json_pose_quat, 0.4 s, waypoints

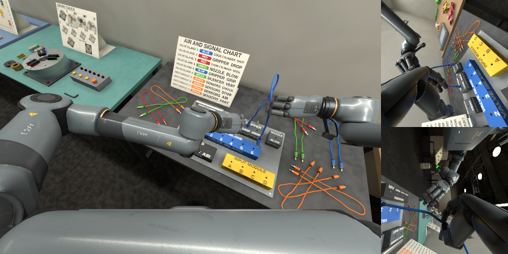R 466 -278 308, 67 51 -54, -34 86 38, 0, tips 17 36 108, 24 53 110, 6 45 64, -14 43 56. L 438 -140 236, 63 -14 -76, 15 99 -6, 42, tips 17 -18 124, 26 -75 125, 6 -76 124, -15 -76 121. Base. Head 0 57. Camera 120 0 714, 54 0 -84, 0 -100 0
{"right": {"position": [0.466, -0.278, 0.308], "rotation": [0.405, -0.078, 0.874, 0.255], "gripper": 0.000, "thumb": [0.017, 0.036, 0.108], "index": [0.024, 0.053, 0.110], "middle": [0.006, 0.045, 0.064], "ring": [-0.014, 0.043, 0.056]}, "left": {"position": [0.438, -0.140, 0.236], "rotation": [0.341, 0.059, 0.937, -0.052], "gripper": 0.042, "thumb": [0.017, -0.018, 0.124], "index": [0.026, -0.075, 0.125], "middle": [0.006, -0.076, 0.124], "ring": [-0.015, -0.076, 0.121]}, "base": [0.000, 0.000, 0.000], "head": [-0.001, 0.999]}

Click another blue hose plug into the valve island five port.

{"right": {"rotation": [0.405, -0.078, 0.875, 0.254], "thumb": [0.018, 0.043, 0.104], "index": [0.024, 0.046, 0.105], "ring": [-0.013, 0.042, 0.057]}, "left": {"position": [0.425, -0.164, 0.236], "rotation": [0.312, 0.058, 0.947, -0.050], "middle": [0.006, -0.076, 0.125], "ring": [-0.016, -0.077, 0.121]}}
